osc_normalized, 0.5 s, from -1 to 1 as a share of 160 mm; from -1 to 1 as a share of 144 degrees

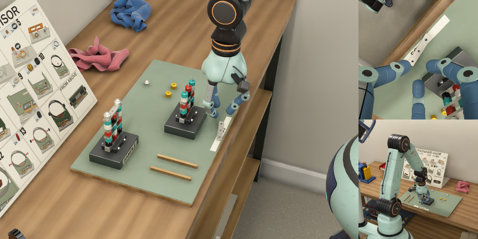R 341 -10 72, -1 0 -100, 98 20 -1, 25, tips 0 -20 146, 18 10 146, -18 11 146. Base. Camera 112 955 815, 25 -74 -62, -94 -35 4

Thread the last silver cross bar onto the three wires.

[-0.003, -0.006, -0.099, 0.000, 0.000, 0.000, 0.64, 0.000, 0.000, 0.000, 0.000, 0.000, 0.000, 0.000, 0.000, 0.000, 0.000, 0.000, 0.000]
